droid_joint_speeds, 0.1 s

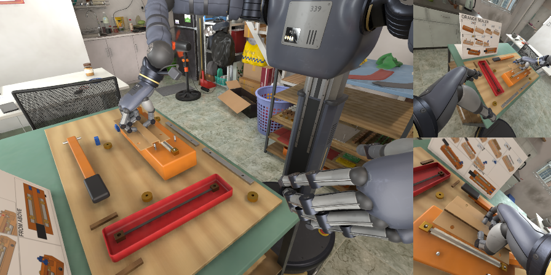R joints 99 44 -120 107 48 -54 83, 576 -190 115, 1 -1 -100, 100 0 1, 10, tips 18 29 107, 18 63 108, 7 45 63, -10 43 56, -22 41 51. L joints 34 50 -7 86 102 -89 20, 517 298 255, -36 -74 -57, -93 31 18, 96, tips 15 12 123, 21 -106 124, 4 -106 125, -13 -107 122, -28 -104 102. Torso joints 730. Base. Camera 766 371 441, -51 -67 -54, -78 63 -3

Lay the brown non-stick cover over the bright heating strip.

[-0.16, 0.23, -0.04, 0.45, -0.43, -0.18, 0.31, 1.00, 0.000, 0.000, 0.000, 0.000, 0.000, 0.000, 0.000, 0.000, 0.000, 0.000, 0.000, 0.000, 0.000, 0.000, 0.000, -0.01, 0.01, 0.01, -0.01, 0.01, 0.00, -0.01, 0.00, 0.000, 0.000, 0.000, 0.000, 0.000, 0.000, 0.000, 0.000, 0.000, 0.000, 0.000, 0.000, 0.000, 0.000, 0.000, -0.001, 0.000, 0.000, 0.00]
